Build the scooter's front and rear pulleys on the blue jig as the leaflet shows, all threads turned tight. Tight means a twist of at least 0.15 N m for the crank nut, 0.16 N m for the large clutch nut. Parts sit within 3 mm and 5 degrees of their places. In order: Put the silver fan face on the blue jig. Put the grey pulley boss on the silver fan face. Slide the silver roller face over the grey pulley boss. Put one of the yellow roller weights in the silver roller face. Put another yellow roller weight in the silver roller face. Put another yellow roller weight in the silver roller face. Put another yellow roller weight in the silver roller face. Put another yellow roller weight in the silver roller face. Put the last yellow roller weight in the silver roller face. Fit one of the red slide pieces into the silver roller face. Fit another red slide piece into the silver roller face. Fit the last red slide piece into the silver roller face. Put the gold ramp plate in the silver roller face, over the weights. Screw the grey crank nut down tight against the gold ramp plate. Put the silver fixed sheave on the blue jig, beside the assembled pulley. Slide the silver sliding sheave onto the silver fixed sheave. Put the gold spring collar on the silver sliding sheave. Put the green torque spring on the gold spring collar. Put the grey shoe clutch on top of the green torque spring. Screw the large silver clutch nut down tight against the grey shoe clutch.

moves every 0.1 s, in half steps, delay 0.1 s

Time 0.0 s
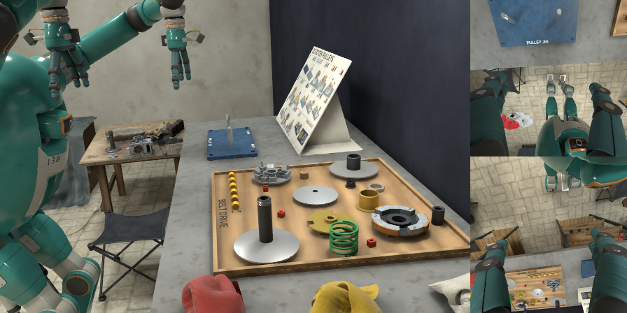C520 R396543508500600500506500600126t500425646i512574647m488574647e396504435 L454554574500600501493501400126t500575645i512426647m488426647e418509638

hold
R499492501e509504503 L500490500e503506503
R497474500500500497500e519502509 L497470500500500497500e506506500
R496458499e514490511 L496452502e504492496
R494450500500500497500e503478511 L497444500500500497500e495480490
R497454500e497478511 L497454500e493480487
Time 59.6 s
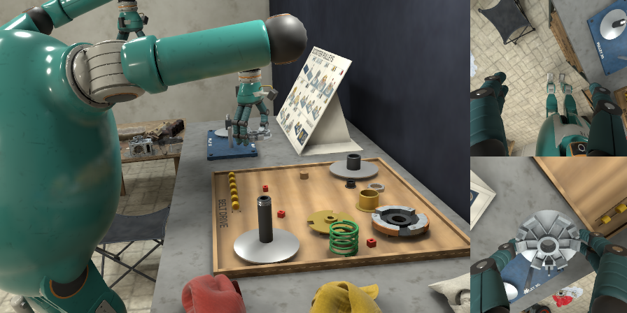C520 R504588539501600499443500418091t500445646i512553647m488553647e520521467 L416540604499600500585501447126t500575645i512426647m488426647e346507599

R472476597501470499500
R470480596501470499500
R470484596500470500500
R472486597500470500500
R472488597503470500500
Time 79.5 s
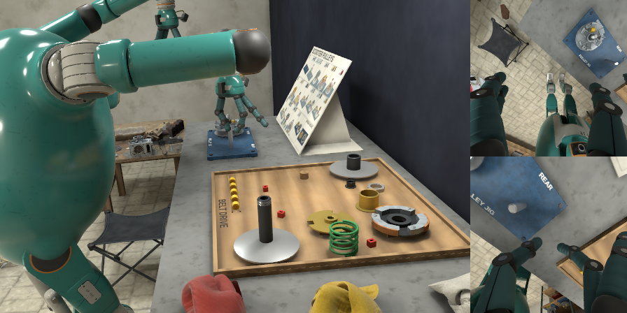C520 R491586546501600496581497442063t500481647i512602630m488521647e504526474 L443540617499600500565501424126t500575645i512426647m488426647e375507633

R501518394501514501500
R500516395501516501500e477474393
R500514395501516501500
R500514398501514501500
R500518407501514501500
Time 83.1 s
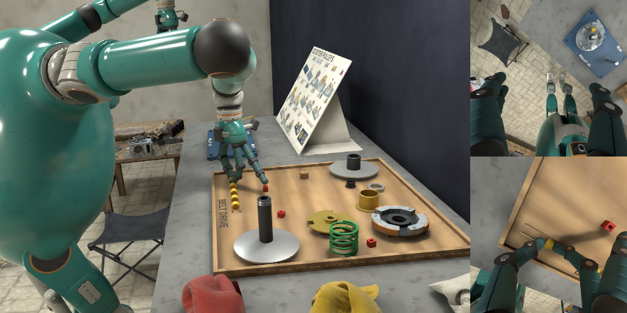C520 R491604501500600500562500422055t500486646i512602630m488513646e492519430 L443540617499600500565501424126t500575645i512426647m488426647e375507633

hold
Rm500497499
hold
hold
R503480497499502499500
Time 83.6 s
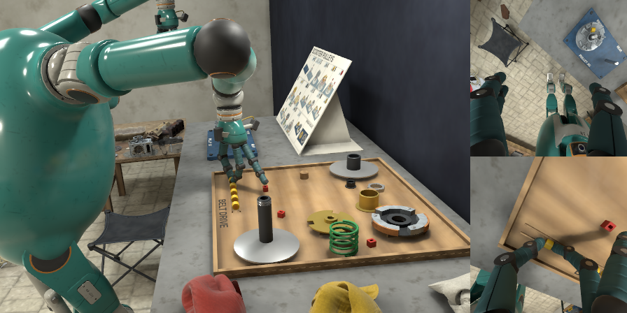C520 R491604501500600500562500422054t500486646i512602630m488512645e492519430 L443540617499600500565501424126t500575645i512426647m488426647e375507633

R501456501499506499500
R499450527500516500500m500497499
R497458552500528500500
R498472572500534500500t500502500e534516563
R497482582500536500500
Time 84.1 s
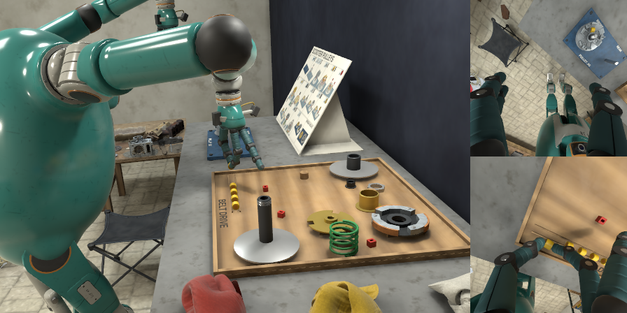C520 R490594506500600500552500415054t500486646i512602630m488512645e494518434 L443540617499600500565501424126t500575645i512426647m488426647e375507633

R497486585500538500500
R497486585500538500500
R495484584500538500500
R497482582501536499500
R497480582501536499500
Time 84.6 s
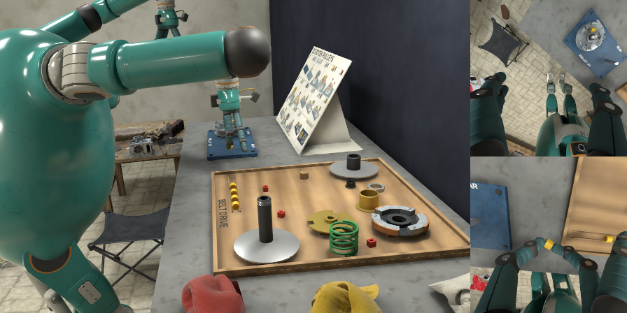C520 R490590529500600499519499402054t500486647i512602630m488511645e502524456 L443540617499600501565501424126t500575645i512426647m488426647e375507633

R495478584501538501500
R495478584501538501500
R497480582501536499500
R497482582501536499500e491492579
R497482582501536499500
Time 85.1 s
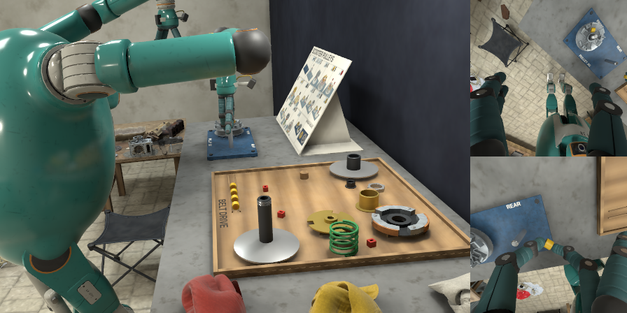C520 R489584553500600500483500401054t500486647i512602630m488511645e504526479 L443540617499600500565501424126t500575645i512426647m488426647e375507633

R498484584501536499500
R497490585500538500500
R497490585500538500500
R497488585501536499500
R497492582501536499500
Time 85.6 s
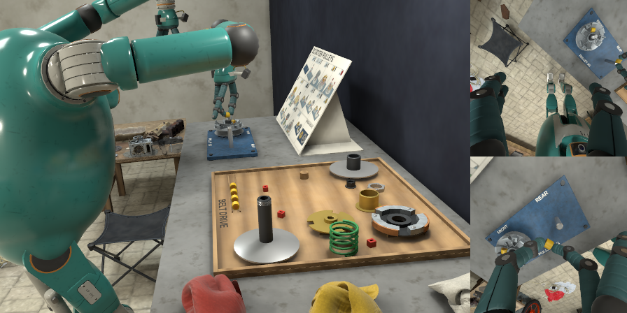C520 R488580576501600499449500414054t500486647i512602630m488511645e498525502 L443540617499600500565501424126t500575645i512426647m488426647e375507633

R497500579501536499500
R498518564501530499500
R498536542501524499500
R501548520
R502550504
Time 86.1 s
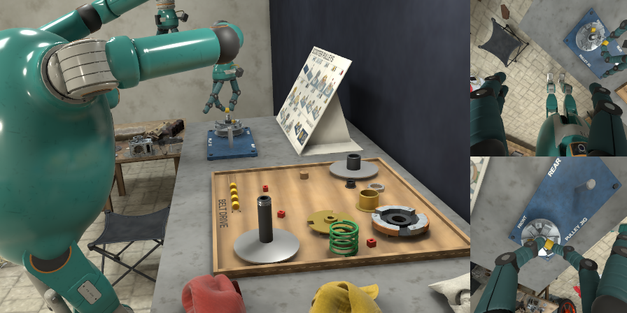C520 R487583595501600499426500433054t500486647i512602630m488511645e488526520 L443540617499600500565501424126t500575645i512426647m488426647e375507633

R501538499
R501522499
R500512500
R500504500500502500500
R500500500
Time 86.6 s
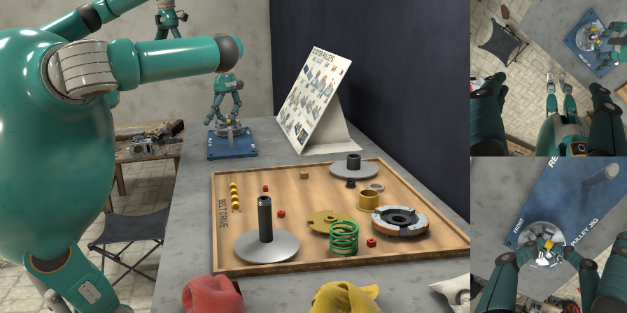C520 R487592595502600500425501434054t500486647i512602630m488511645e488531520 L443540617499600500565501424126t500575645i512426647m488426647e375507633

hold
hold
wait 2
R503502500500490500500
R504504501500482497500
R504504501501480496500
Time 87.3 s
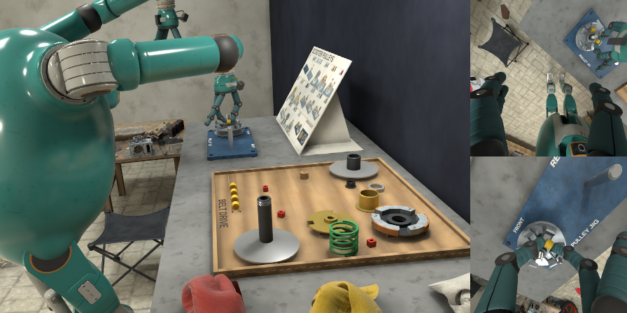C520 R488592595502600500428501431054t500486647i512602630m488511645e488531520 L443540617499600500565501424126t500575645i512426647m488426647e375507633

R503502500501480496500
R503502500500488497500
hold
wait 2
R500500500
hold
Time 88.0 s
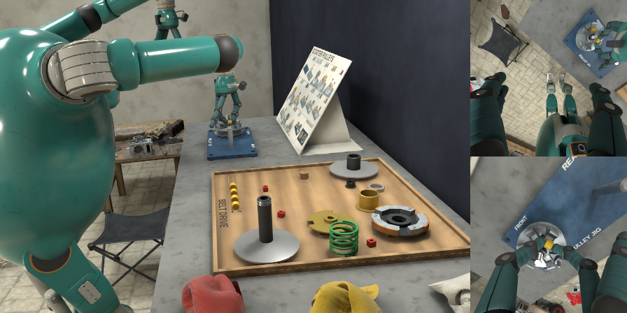C520 R488593596504600500436503423054t500486647i512602630m488511645e488531520 L443540617499600500565501424126t500575645i512426647m488426647e375507633

hold
R500504500500500503500
R500510500
R501512501
R501508501
R500506500
hold
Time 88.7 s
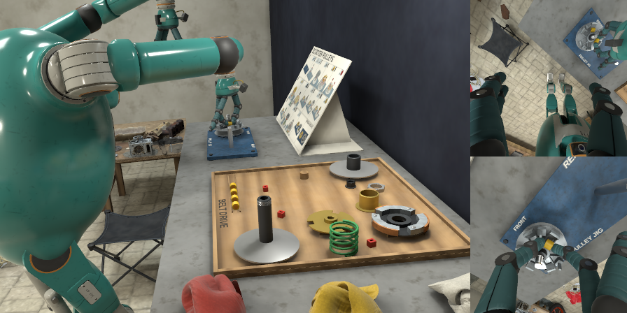C520 R488594596503600501436502423053t500486647i512602630m488511645e488532520 L443540617499600500565501424126t500575645i512426647m488426647e375507633

hold
R499504499499502501500
hold
hold
R499480499m500497499
R499454499
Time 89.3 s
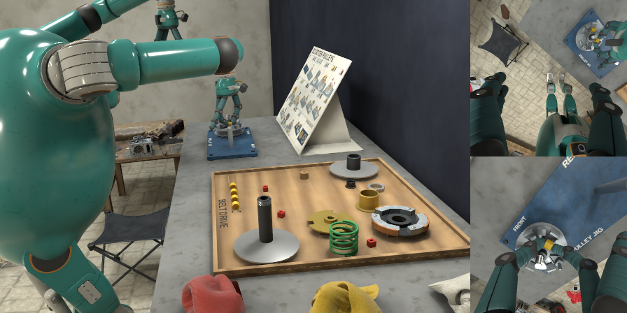C520 R488594596503600500435502424054t500486647i512602630m488511645e488532520 L443540617499600500565501424126t500575645i512426647m488426647e375507633

R501434499
R504436487
R507456460m500496499
R514480430
R519500410
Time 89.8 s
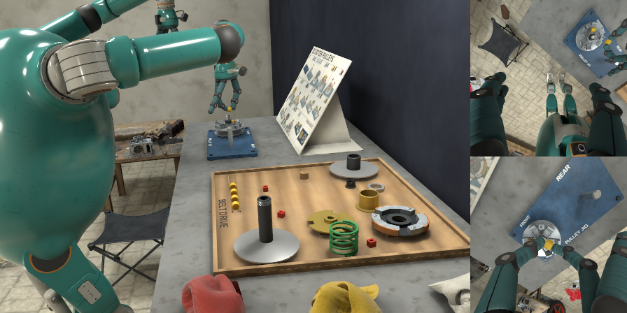C520 R489580592503600500435502424053t500486647i512602630m488511645e491525516 L443540617499600500565501424126t500575645i512426647m488426647e375507633

R520510400
R521516399
R521518399
R520522400
R520524400
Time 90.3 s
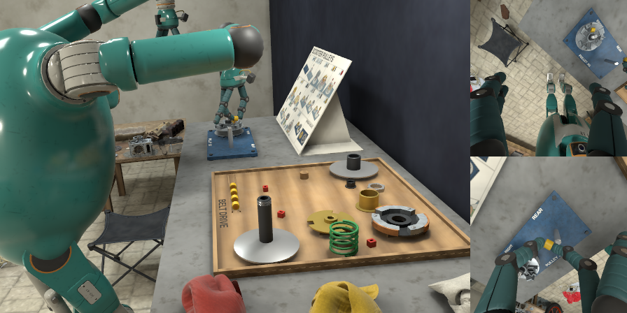C520 R495583565503600501435502424053t500486647i512602630m488511645e502525490 L443540617499600500565501424126t500575645i512426647m488426647e375507633

R521528399
R521528402
R521526402
R521524402
R520524400500500500500
